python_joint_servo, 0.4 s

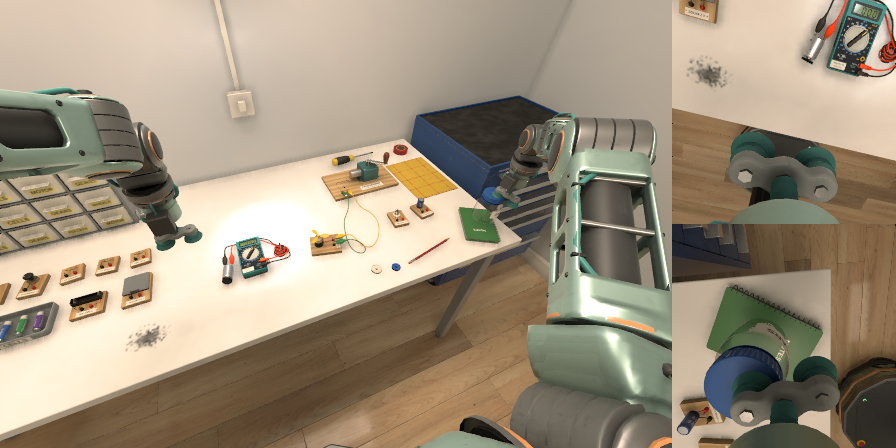R joints 118 42 -28 48 -20 -60 49, 526 -719 885, 3 0 -100, -99 -17 -3, 0. L joints 142 -1 27 90 25 -52 3, 569 106 1012, 0 0 -100, 0 -100 0, 40. Torso joints 606. Camera 126 -31 1410, 66 -27 -70, -38 -93 0
right.servo_j([2.058, 0.727, -0.493, 0.840, -0.341, -1.045, 0.860])
right.gripper.move(0.000)
left.servo_j([2.481, -0.024, 0.464, 1.578, 0.430, -0.904, 0.044])
left.gripper.move(0.040)
torso.move(0.606)

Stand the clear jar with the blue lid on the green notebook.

right.servo_j([2.020, 0.721, -0.475, 0.826, -0.331, -1.047, 0.865])
left.servo_j([2.479, -0.025, 0.464, 1.576, 0.430, -0.905, 0.044])
